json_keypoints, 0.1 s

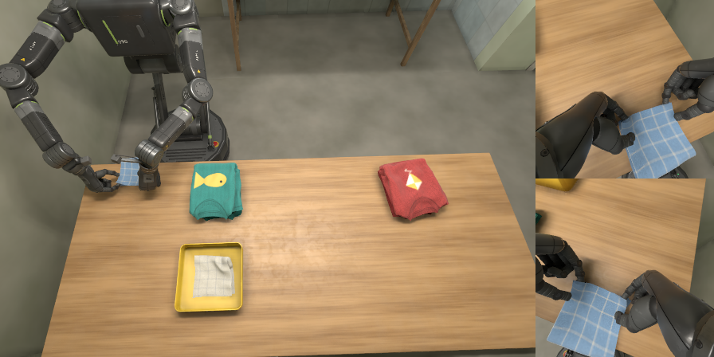R 592 -90 33, -45 45 -77, 86 -3 -51, 13, tips 15 27 124, 15 66 125, 7 44 74, -10 41 66, -21 39 60. L 596 19 40, -48 -42 -77, -86 4 51, 13, tips 15 -27 124, 16 -66 126, 6 -44 74, -10 -40 66, -21 -39 60. Base. Camera 1101 498 1074, -42 1 -91, 5 100 -1
{"right": {"points": [645.7, -144.4, 125.7, 577.9, -89.6, 41.6, 606.4, -90.8, 24.4], "thumb": [14.6, 26.7, 124.2], "index": [15.2, 66.5, 124.8], "middle": [6.6, 43.7, 74.4], "ring": [-9.8, 40.6, 66.0], "little": [-21.4, 39.3, 59.7]}, "left": {"points": [653.3, 69.5, 132.2, 581.4, 19.9, 48.2, 609.9, 18.7, 31.1], "thumb": [15.2, -26.8, 124.2], "index": [15.5, -66.5, 125.6], "middle": [6.1, -43.8, 74.1], "ring": [-9.9, -40.2, 66.3], "little": [-21.4, -39.4, 59.6]}, "base": [0.0, 0.0, 0.000]}

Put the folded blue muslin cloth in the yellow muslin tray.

{"right": {"points": [654.4, -146.1, 130.0, 585.9, -91.3, 46.2, 615.8, -92.5, 28.3], "thumb": [15.2, 25.1, 124.1], "index": [15.2, 68.1, 124.8], "middle": [6.5, 43.3, 74.2], "ring": [-9.8, 40.7, 65.6], "little": [-21.2, 39.0, 59.6]}, "left": {"points": [661.9, 68.9, 137.4, 589.3, 19.4, 53.8, 619.4, 18.1, 35.8], "thumb": [15.2, -25.2, 124.2], "index": [15.4, -68.3, 125.6], "middle": [5.9, -43.7, 73.6], "ring": [-10.0, -40.2, 65.7], "little": [-21.2, -39.4, 59.8]}, "base": [0.1, 0.1, 0.000]}
